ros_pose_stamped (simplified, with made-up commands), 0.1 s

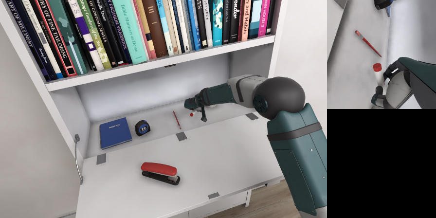R 67 -713 27, -47 -44 -76, 68 -74 1, 5, tips 18 31 106, 19 59 108, 6 44 64. Camera 379 73 578, -15 -84 -53, -96 25 -13
pose: {position: {x: 0.0674, y: -0.7133, z: 0.0270}, orientation: {x: 0.875, y: 0.338, z: -0.320, w: 0.130}}
gripper: {position: 0.0049}
thumb: {thumb_x: 0.0184, thumb_y: 0.0313, thumb_z: 0.1055}
index: {index_x: 0.0188, index_y: 0.0588, index_z: 0.1080}
middle: {middle_x: 0.0062, middle_y: 0.0437, middle_z: 0.0643}

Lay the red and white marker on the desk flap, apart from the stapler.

pose: {position: {x: 0.0668, y: -0.7076, z: 0.0273}, orientation: {x: 0.877, y: 0.337, z: -0.316, w: 0.130}}
gripper: {position: 0.0013}
thumb: {thumb_x: 0.0180, thumb_y: 0.0326, thumb_z: 0.1046}
index: {index_x: 0.0195, index_y: 0.0540, index_z: 0.1056}
middle: {middle_x: 0.0062, middle_y: 0.0437, middle_z: 0.0642}
